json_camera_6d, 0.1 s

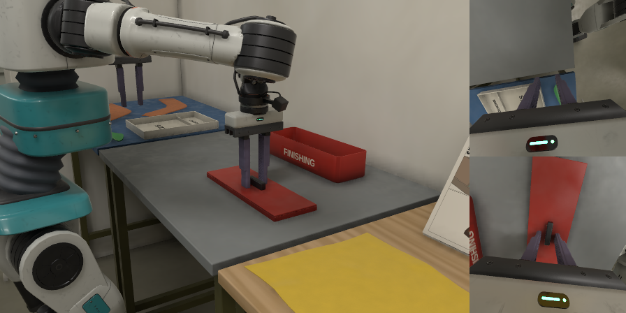R 46 56 1075, 1 95 30, -87 16 -47, 36. L -317 -169 1412, 2 95 31, -89 16 -44, 40. Base. Camera 408, -1 -95 -31
{"right": {"position": [0.046, 0.056, 1.075], "rotation": [0.496, 0.257, -0.829, -0.868, 0.162, -0.469], "gripper": 0.036}, "left": {"position": [-0.317, -0.169, 1.412], "rotation": [0.464, 0.264, -0.845, -0.886, 0.156, -0.438], "gripper": 0.040}, "base": [0.000, 0.000, 0.000]}

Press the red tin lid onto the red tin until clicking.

{"right": {"position": [0.046, 0.057, 1.075], "rotation": [0.489, 0.258, -0.833, -0.872, 0.159, -0.462], "gripper": 0.000}, "left": {"position": [-0.317, -0.169, 1.413], "rotation": [0.464, 0.265, -0.845, -0.885, 0.156, -0.438], "gripper": 0.040}, "base": [0.000, 0.000, 0.000]}
